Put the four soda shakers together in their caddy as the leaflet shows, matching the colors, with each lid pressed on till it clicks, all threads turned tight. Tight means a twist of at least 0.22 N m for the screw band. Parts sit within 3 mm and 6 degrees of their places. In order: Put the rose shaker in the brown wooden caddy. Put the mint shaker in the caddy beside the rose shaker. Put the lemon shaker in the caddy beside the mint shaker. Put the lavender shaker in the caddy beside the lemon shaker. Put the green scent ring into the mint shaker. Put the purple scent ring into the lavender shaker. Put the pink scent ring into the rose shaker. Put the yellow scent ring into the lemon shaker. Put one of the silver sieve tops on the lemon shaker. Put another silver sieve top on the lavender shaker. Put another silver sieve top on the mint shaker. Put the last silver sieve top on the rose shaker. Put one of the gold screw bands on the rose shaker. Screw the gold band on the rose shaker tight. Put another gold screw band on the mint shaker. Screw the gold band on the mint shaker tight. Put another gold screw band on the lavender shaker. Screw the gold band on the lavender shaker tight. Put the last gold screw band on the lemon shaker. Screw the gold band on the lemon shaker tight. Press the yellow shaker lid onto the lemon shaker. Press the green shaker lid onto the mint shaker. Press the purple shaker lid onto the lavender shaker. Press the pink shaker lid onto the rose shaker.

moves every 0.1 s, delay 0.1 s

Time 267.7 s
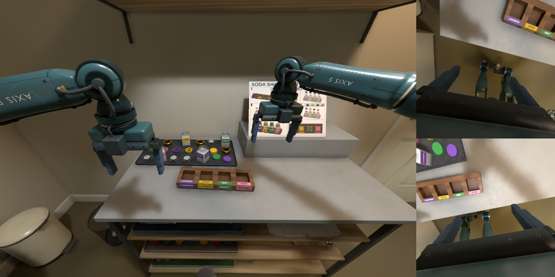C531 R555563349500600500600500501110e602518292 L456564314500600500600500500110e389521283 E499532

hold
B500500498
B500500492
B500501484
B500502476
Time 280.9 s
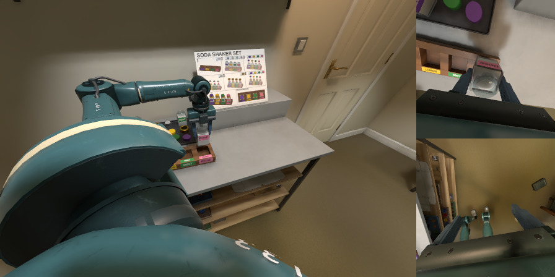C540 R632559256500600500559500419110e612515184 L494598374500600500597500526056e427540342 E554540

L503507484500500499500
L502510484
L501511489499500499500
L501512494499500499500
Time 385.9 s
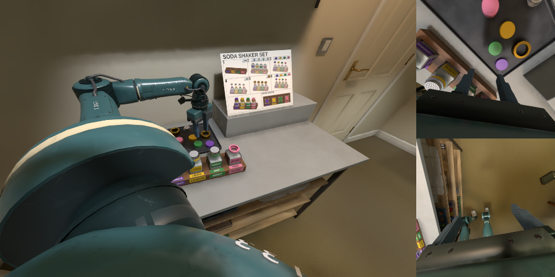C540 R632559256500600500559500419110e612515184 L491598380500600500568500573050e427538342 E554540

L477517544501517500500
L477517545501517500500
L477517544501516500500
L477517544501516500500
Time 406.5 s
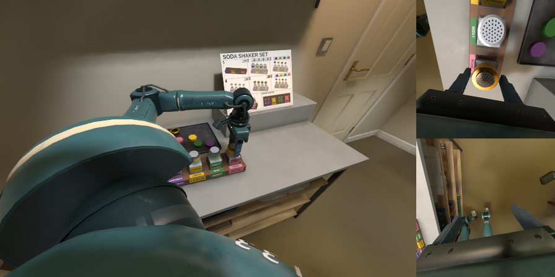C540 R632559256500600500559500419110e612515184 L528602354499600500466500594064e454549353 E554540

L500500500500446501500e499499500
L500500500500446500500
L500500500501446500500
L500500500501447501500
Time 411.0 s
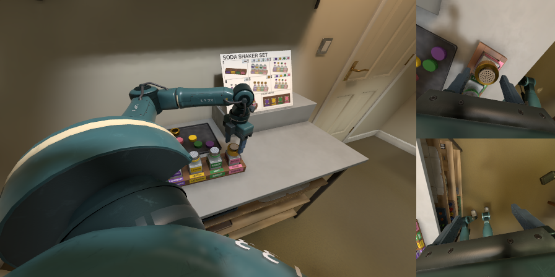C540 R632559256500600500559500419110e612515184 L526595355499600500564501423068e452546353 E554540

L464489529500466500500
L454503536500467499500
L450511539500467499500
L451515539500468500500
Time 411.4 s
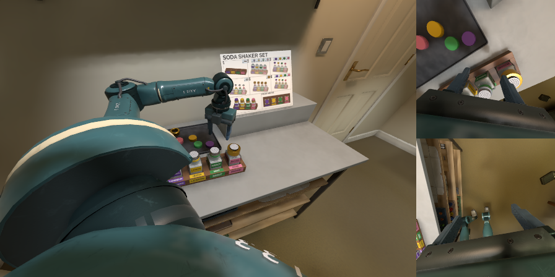C540 R632559256500600500559500419110e613515184 L507595370500600500594500465068e436542347 E554540

L451518539500467500500
L451520539500467500500
L451521538500467500500e485498491
L452522538501467500500e490500494
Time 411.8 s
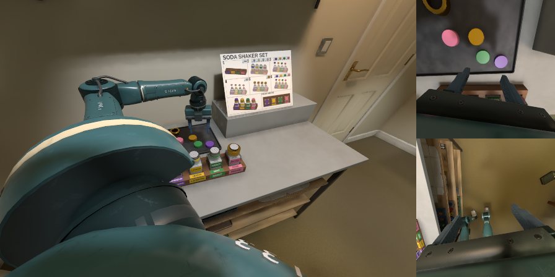C540 R632559256500600500559500419110e612515184 L485603387500600499599500515068e427539342 E554540

L452521538501467500500e495500497
L452520538501468500500e500500501
L453520537501473500500e505503504
L456520535500479500500
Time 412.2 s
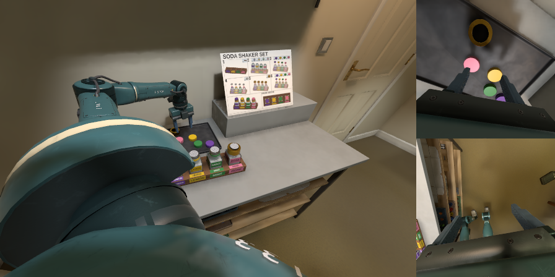C540 R632558256500600501559500419110e612515184 L464611404500600500581500559068e427539342 E554540

L465516528500489500500
L477510520501497500500
L489505510
L497502503
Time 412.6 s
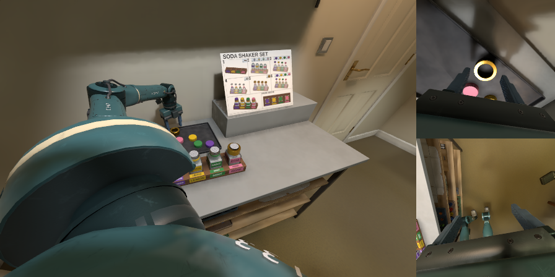C540 R632559256500600500559500419110e612515184 L453616413500600500574500567068e431542344 E554540

hold
hold
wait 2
L501508499
L501516499
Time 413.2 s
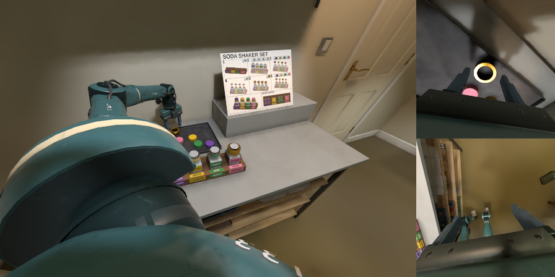C540 R632559256500600500559500419110e612515184 L453617413500600501574500567068e431542344 E554540

L501518499
L500513499
L500507500
hold
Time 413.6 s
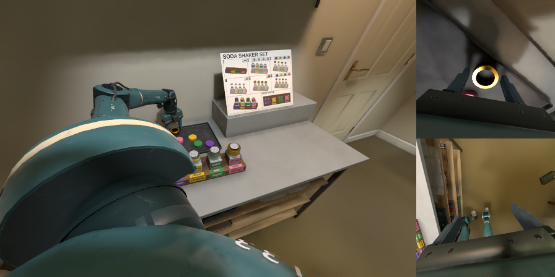C540 R632559256500600500559500419110e612515184 L453623413500600500574500567068e432544345 E554540

L500500500
hold
L500500500500500500472
L500500500
hold
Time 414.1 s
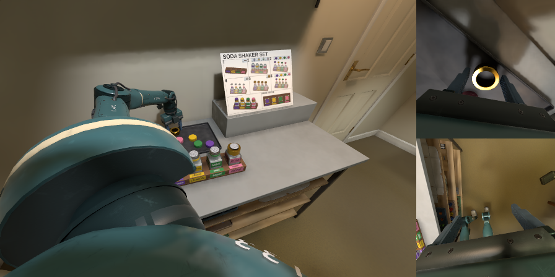C540 R632559256500600500559500419110e612515184 L453624413500600500574500567058e433544345 E554540

hold
hold
hold
L500498500500500500490
L501489499
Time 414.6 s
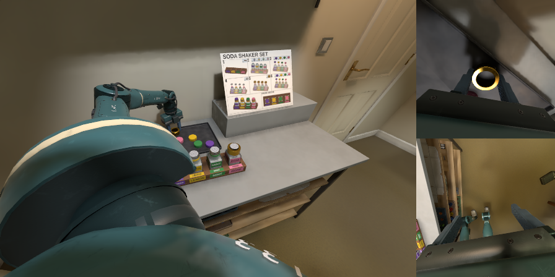C540 R632559256500600500559500419110e612515184 L453624413500600500574500567052e432544345 E554540

L504480497500497500500
L511474488499484500500
L520473479499469500500
L525476473499459500500
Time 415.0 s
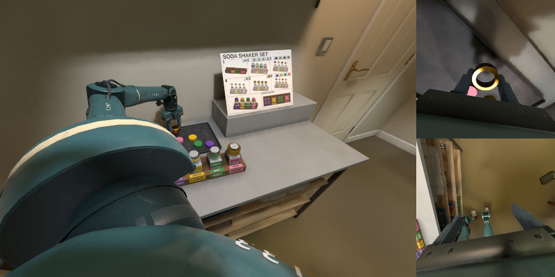C540 R632559256500600500559500419110e612515184 L457614409500600500561500579052e427539342 E554540

L528481470499454500500
L529484468499452500500
L530485468499451499500
L529485469499451499500
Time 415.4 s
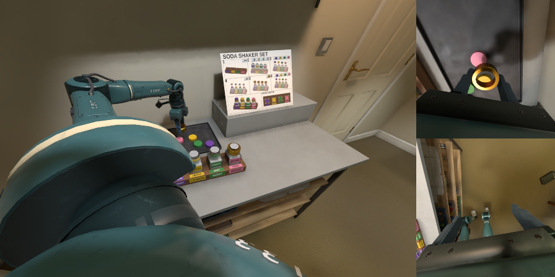C540 R632559256500600500559500419110e612515184 L469606396499600501496499600052e422535338 E554540

L529485469498451500500
L530485468498451500500
L531485468499451500500
L530485468499451500500
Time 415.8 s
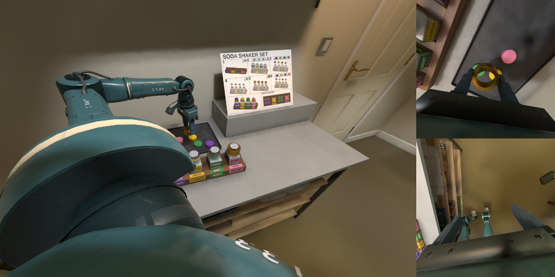C540 R632559256500600500559500419110e612515184 L482599382500600500429500571052e422535338 E554540

L529486468499451500500
L530487468499451500500
L531488468499451500500
L530489468499451501500
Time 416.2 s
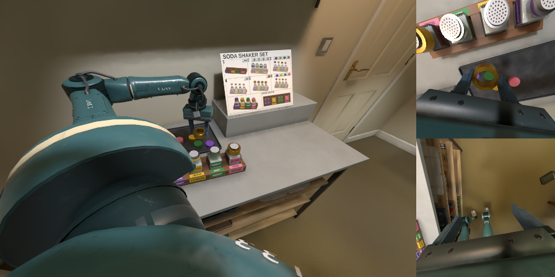C540 R632559256500600500559500419110e612515184 L495593367500600501400500504052e426537341 E554540

L531491467499451501500
L531495467499451500500
L530499468499452500500e524511514
L525503473499454500500e522509512
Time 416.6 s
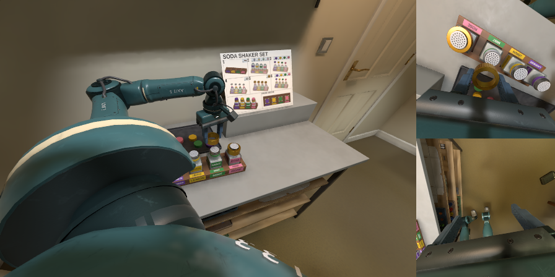C540 R632559256500600500559500419110e612515184 L509590353500600500424500435052e436542347 E554540

L519505480499460500500e519505509
L510504490499476500500
L503501497
hold
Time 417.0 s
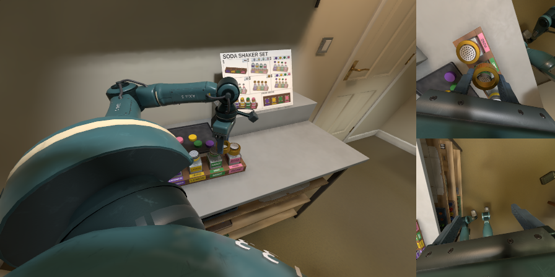C540 R632559256500600500559500419110e612515184 L515591346500600500462500408052e441544349 E554540

hold
L494501502502500505500
L488503504504500511500
L488504505505500513500
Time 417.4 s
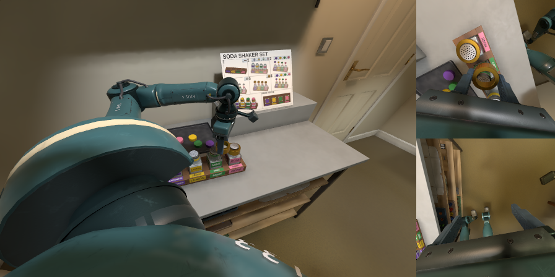C540 R632558256500600500559500419110e612515184 L514592346495600501462499407052e443544350 E554540

L490504504505500512500
L492504503505500512500
L495505502504500512500
L497506501
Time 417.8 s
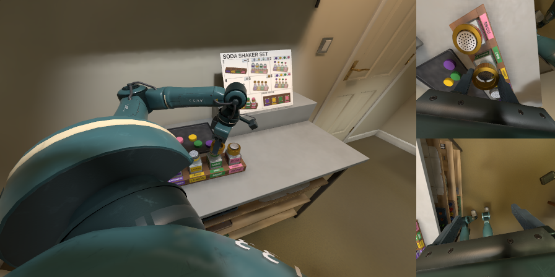C540 R632558256500600500559500419110e612515184 L510594348476597509462499407052e450547352 E554540

L497507501501500502500
L496505501
L496502501
L497502501499500498500
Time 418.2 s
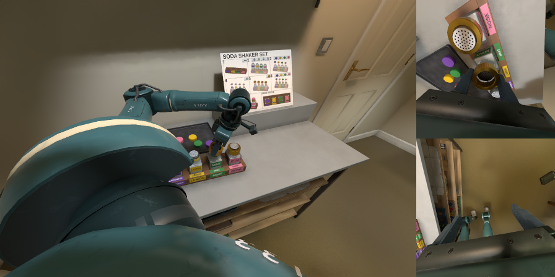C540 R632558256500600500559500419110e612515184 L508596348472596510463499407052e449547352 E554540

L498504501498500496500
L498505501496500491500
L498504501494500486500
L498503501494500484500
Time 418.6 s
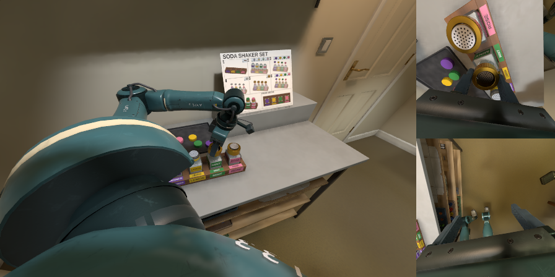C540 R632559256500600500559500419110e612515184 L507597349483598505462498407052e440545349 E554540

L499503501494500484500
L499503501494499485500
L499502501494499486500
L501501501497500491500
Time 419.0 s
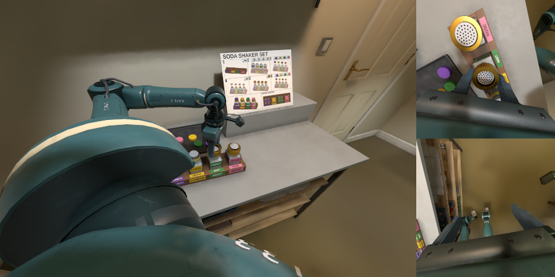C540 R632559256500600500559500419110e612515184 L507599349506600496462498407052e428539343 E554540

L503500500
L503501499501500501500
L502502500502500504500
L502503500502500506500
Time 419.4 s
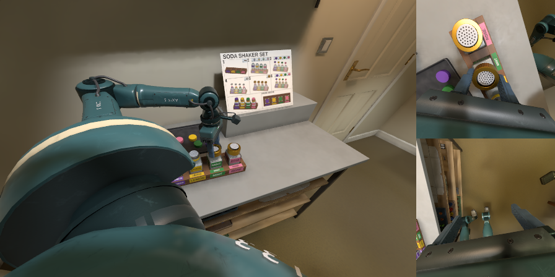C540 R632558256500600500559500419110e612515184 L508599349509599495462499408052e429539343 E554540

L502503500503500508500
L500504500503500507500
L499504501502500504500
hold
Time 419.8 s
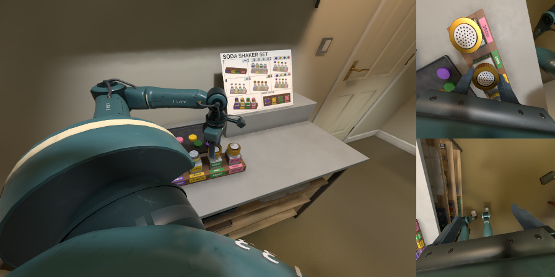C540 R632559256500600500559500419110e612515184 L508599349498600499462498408052e434542346 E554540

hold
L499500500503500499500
L499497499506500498500
L499497498508500497500
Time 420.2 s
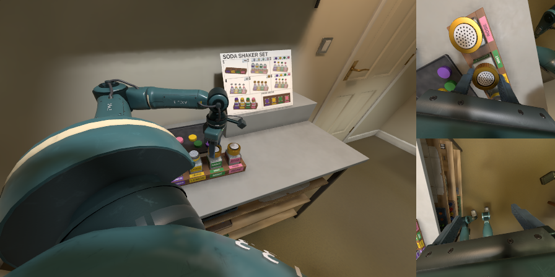C540 R632559256500600500559500419110e612515184 L508599348499600502462501408052e433542345 E554540

L499499498509500497500
L499501499506500498500
L500502500502500499500
L501501502
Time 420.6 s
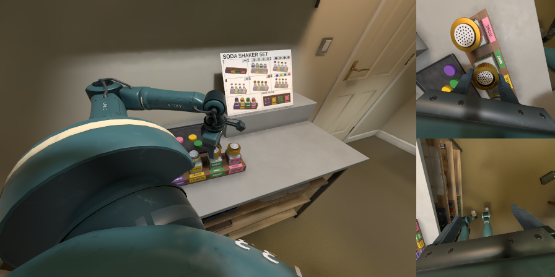C540 R632558256500600500559500419110e612515184 L507599348503599512462512408052e431541344 E554540

L501501504
L501501504499500501500
L501502503497500501500
L501502502495500502500
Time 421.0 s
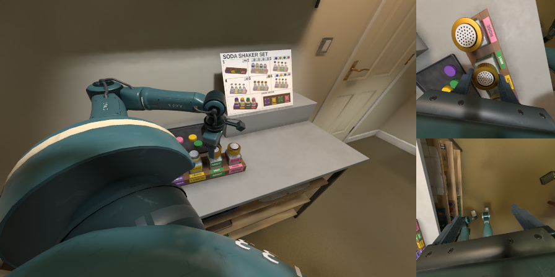C540 R632558256500600500559500419110e612515184 L508599349502599510462510408052e432541345 E554540

L501502502493500503500
L501502501494500502500
L500501499495500502500
hold
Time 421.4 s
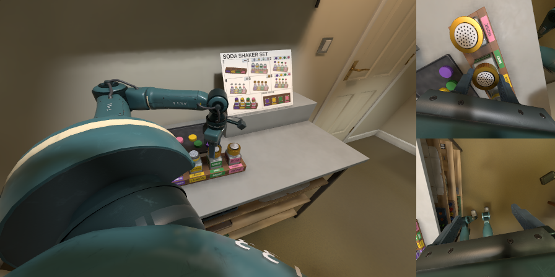C540 R632558256500600500559500419110e612515184 L508600349498600500462499408052e434542346 E554540

hold
hold
L500501500499523500500
L500501500499547500500
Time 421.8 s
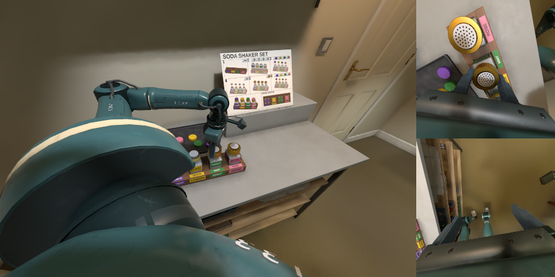C540 R632558256500600500559500419110e612515184 L508600349498600499449498414052e434542346 E554540

L500501500499555500500
L500501500499554500500
L500501500498555501500
L500501500498556501500
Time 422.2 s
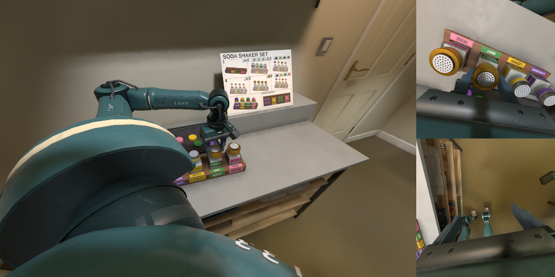C540 R632558256500600500559500419110e612515184 L508600349497600500402497481052e435543347 E554540

L499501499499555501500
L499501499499555500500
L499501500498555501500
L499501500498555501500
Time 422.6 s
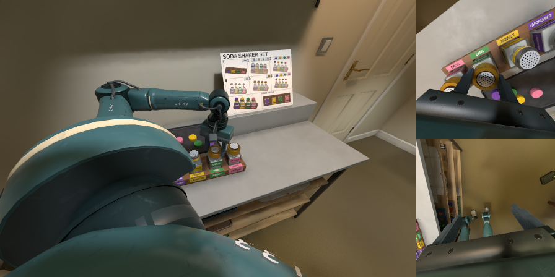C540 R632559256500600500559500419110e612515184 L508600349497600501420497560052e435543347 E554540

L499501500499555501500
L499501500499555501500
L499501500499555501500
L499501500499555501500
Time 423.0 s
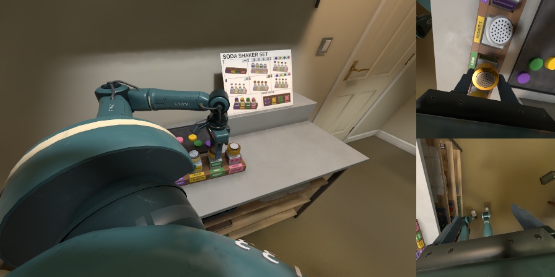C540 R632559256500600500559500419110e612515184 L508600348498600501492499600052e435543346 E554540

L499501500500556501500
L499501500500555501500
L499501501500555501500
L499501501499555501500
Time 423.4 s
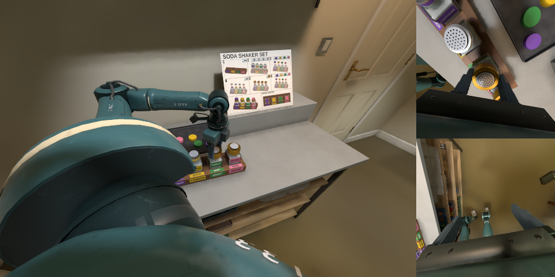C540 R632559256500600500559500419110e612515184 L508601348498600501570501572052e434543346 E554540

L499501501500555500500
L499501501500555500500
L500501501500556500500
L500501501500556501500
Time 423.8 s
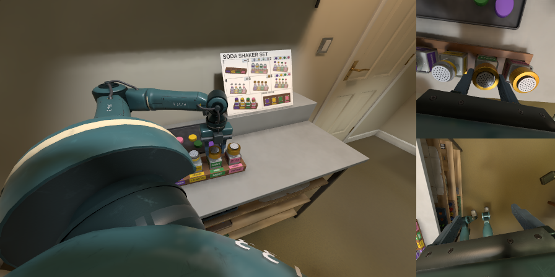C540 R632558256500600500559500419110e612515184 L508601348499600500600501495052e434543346 E554540

L500501501500555500500
L500501501500555500500
L500501501500555500500
L500501501500552500500
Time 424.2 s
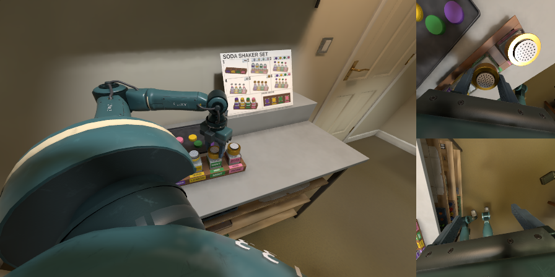C540 R632558256500600500559500419110e612515184 L508601348498600500563501422052e434543346 E554540

L501500501500532500500
Le501497501
hold
L500500501500500500500
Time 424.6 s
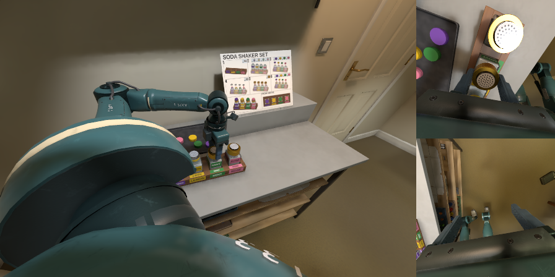C540 R632559256500600500559500419110e613515184 L508602349498600500538501408052e434543346 E554540

hold
hold
L500500500500500500512
hold
hold
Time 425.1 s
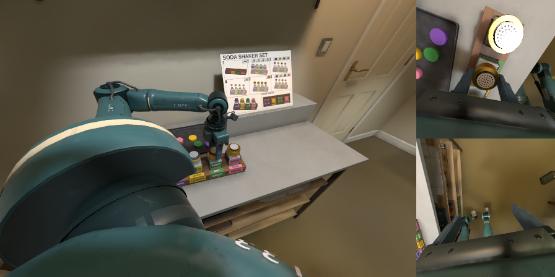C540 R632560256500600500559500419110e613515184 L508602349498600500538500408060e434543346 E554540

hold
L500501500500496500500
L500501500501477500500
L499500500501457500500
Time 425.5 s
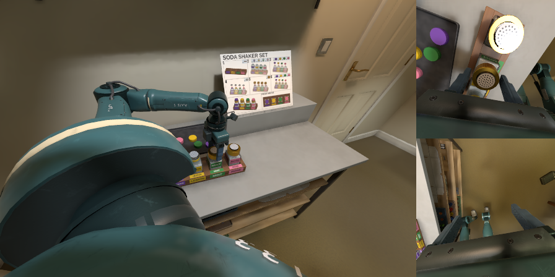C540 R632559256500600500559500419110e613515184 L508602349498600500545501411064e434543346 E554540

L500500500501448500500
L500500499501446500500
L500500499501446500500
L500500500501445500500
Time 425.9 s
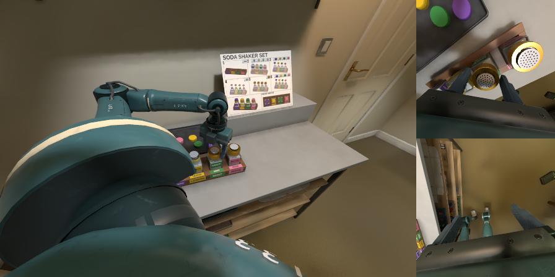C540 R632560256500600500559500419110e612515184 L508602348498600501595502469064e434543346 E554540

L501500500501446500500
L500500500501446500500
L500500500501446500500
L500500500501446500500
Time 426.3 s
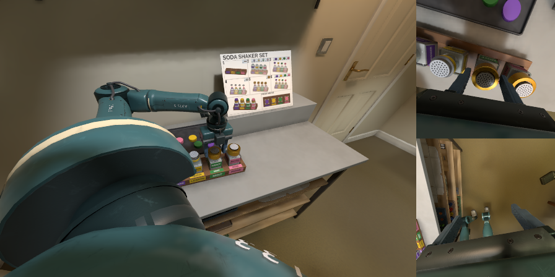C540 R632560256500600500559500419110e612515184 L508602349498600502587501550064e434544346 E554540

L500500500501446500500
L500500500501446500500
L500500500500446500500
L500500500501446500500
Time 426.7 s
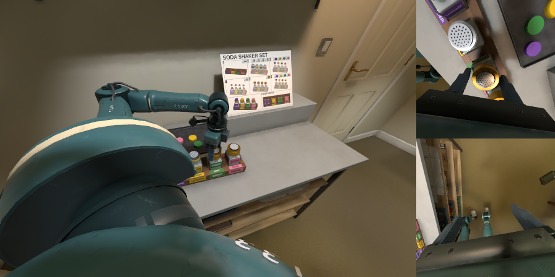C540 R632560256500600500559500419110e613515184 L508602349497600501522499598064e435544346 E554540

L500500500501446500500
L500500500501446500500
L500500500501446500500
L500500500501446500500
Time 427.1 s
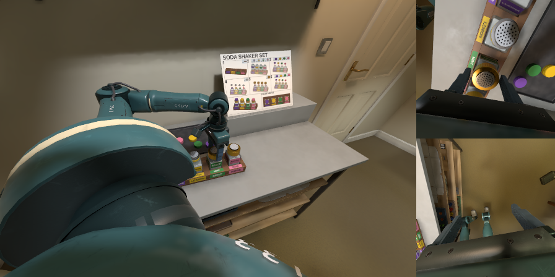C540 R632560256500600500559500419110e613515184 L508602349497600501443498582064e435544346 E554540

L500500500501446500500
L500500500501446500500
L500500500501446500500
L500500500501450500476
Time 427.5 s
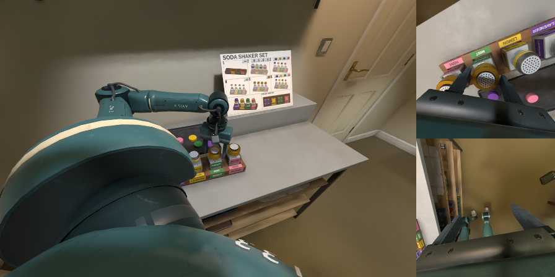C540 R632560256500600500559500419110e613515184 L508602349497600500401497513064e434544346 E554540

L500500500501469500500
L500500500501489500500
hold
L500500500500504500500
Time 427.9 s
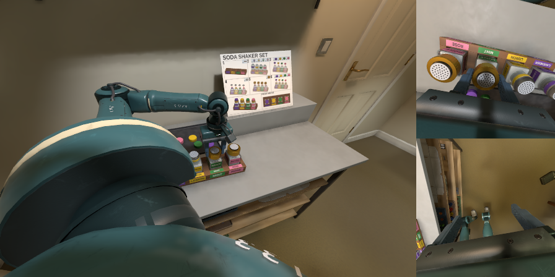C540 R632560256500600500559500419110e613515184 L508602348498600501403498475053e434544346 E554540

L500500500499523500500
L500500500499544500500
L500500500499553500500
L500500500499554500500
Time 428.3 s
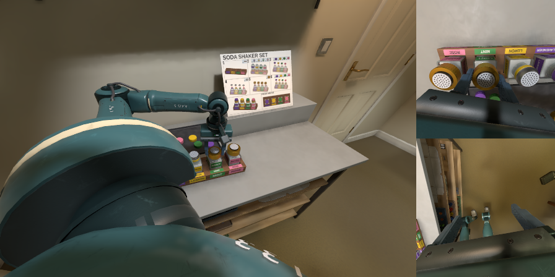C540 R632560256500600500559500419110e613515184 L508602349498600501402498520053e434544346 E554540

L500500500499554500500
L500500500499554501500e501498502
L500500500498554501500
L500500500498554500500
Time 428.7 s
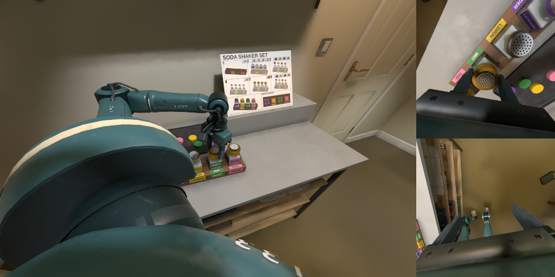C540 R632560256500600500559500419110e613515184 L508602349497600501448498586053e435544346 E554540

L500500500499554500500
L500500500499555500500
L500500500498554500500
L499500500498554501500
